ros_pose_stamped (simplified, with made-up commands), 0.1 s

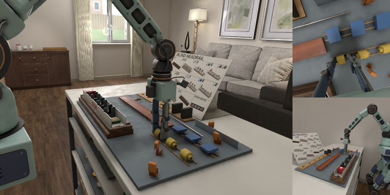R 521 23 42, 1 0 -100, -18 -98 0, 43. Base. Camera 41 -501 371, 60 75 -28, 79 -62 2
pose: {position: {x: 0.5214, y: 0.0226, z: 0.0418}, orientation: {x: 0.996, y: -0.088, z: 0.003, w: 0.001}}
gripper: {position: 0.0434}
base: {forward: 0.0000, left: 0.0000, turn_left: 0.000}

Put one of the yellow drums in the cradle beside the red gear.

pose: {position: {x: 0.5212, y: 0.0249, z: 0.0538}, orientation: {x: 0.996, y: -0.088, z: 0.003, w: 0.000}}
gripper: {position: 0.0336}
base: {forward: -0.0002, left: 0.0001, turn_left: 0.000}
